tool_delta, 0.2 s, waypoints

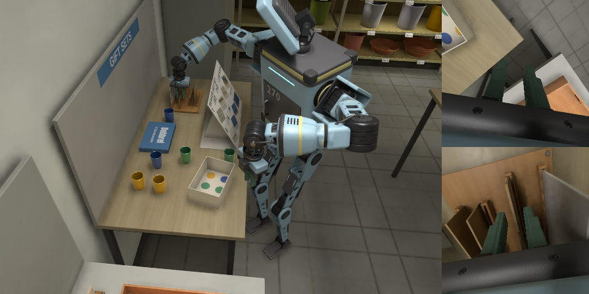R -217 1093 1649, -1 100 -1, -100 -1 8, 24. L 120 869 788, 1 100 0, 51 0 -86, 24. Base. Camera 1162, 1 67 74, 100 -2 0

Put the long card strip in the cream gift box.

R500500500501499501479 L500500500500500500500 B500500500
